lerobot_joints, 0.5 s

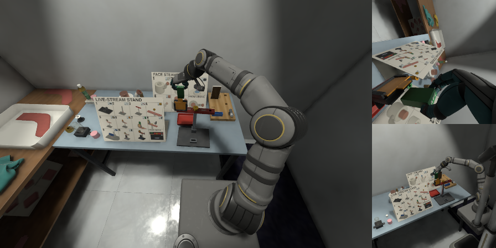R joints 27 27 59 79 3 48 -80, 550 211 1164, 47 -1 -88, 2 100 0, 31, tips 13 17 104, 20 61 105, 6 61 105. Torso joints 577. Base. Head 2 52. Camera 15 162 1543, 62 2 -78, 4 -100 0
{"j1.pos": 27.5, "j2.pos": 26.9, "j3.pos": 58.7, "j4.pos": 78.9, "j5.pos": 3.0, "j6.pos": 47.7, "j7.pos": -79.6, "grip.pos": 39, "thumb_x.pos": 12.9, "thumb_y.pos": 16.8, "thumb_z.pos": 104.4, "index_x.pos": 20.1, "index_y.pos": 60.7, "index_z.pos": 104.9, "middle_x.pos": 5.8, "middle_y.pos": 60.5, "middle_z.pos": 105.2, "t1.pos": 577.2, "forward.pos": 0.0, "left.pos": 0.0, "turn_left.pos": 0.0, "pan.pos": 2.3, "tilt.pos": 51.6}

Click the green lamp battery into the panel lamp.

{"j1.pos": 29.4, "j2.pos": 26.9, "j3.pos": 59.1, "j4.pos": 85.1, "j5.pos": 3.9, "j6.pos": 42.2, "j7.pos": -81.2, "grip.pos": 21, "thumb_x.pos": 13.7, "thumb_y.pos": 30.6, "thumb_z.pos": 101.7, "index_x.pos": 19.1, "index_y.pos": 54.8, "index_z.pos": 103.9, "middle_x.pos": 5.4, "middle_y.pos": 53.6, "middle_z.pos": 103.2, "t1.pos": 577.2, "forward.pos": -0.2, "left.pos": 0.0, "turn_left.pos": 0.0, "pan.pos": 2.1, "tilt.pos": 51.4}
